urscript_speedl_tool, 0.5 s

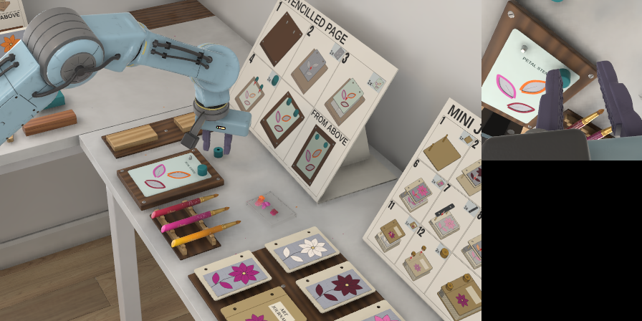R -48 864 1270, -4 99 15, 98 7 -18, 30. Camera 935, 1 58 82, 100 -2 0

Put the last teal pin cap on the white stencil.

speedl(in_tool([0.030, 0.010, 0.019, 0.12, 0.13, -0.67]), a=5)
rq_move(148)
